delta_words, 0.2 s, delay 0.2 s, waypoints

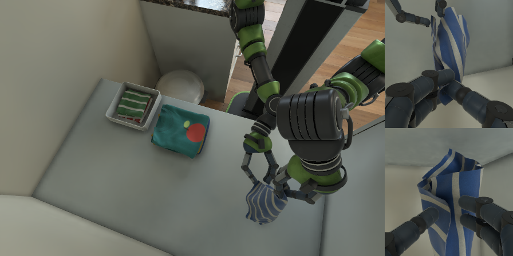R 188 683 93, 7 37 -92, 100 3 9, 22, tips 0 -20 145, 12 19 147, -12 19 147. L 193 499 37, -11 97 -23, 79 -6 -62, 0, tips 0 2 144, 12 -2 146, -12 -3 147. Base. Camera 831, -5 93 37, 100 5 0

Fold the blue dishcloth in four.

R left 3 near 4 tipleft 1 open 1t500500500i500500500m500500500 L right 0 open 1t500473481i500523486m500524486 B500500500
